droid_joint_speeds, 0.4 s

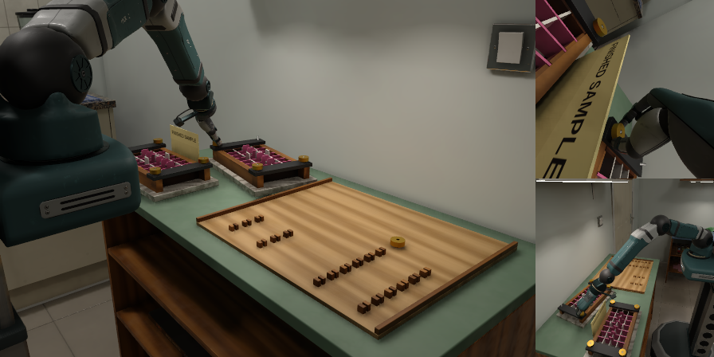R joints -39 64 69 -1 -38, 648 473 898, 44 -11 -89, 36 93 6, 9, tips 13 30 124, 17 65 125, 6 44 64. Torso joints 703. Base. Camera -124 -663 1254, 61 72 -33, 76 -65 -1

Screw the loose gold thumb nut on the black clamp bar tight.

[0.05, 0.08, -0.27, 0.43, 0.87, 1.00, 0.009, 0.002, -0.001, 0.000, 0.000, 0.000, 0.000, 0.003, -0.001, 0.000, 0.000, 0.000, 0.000]
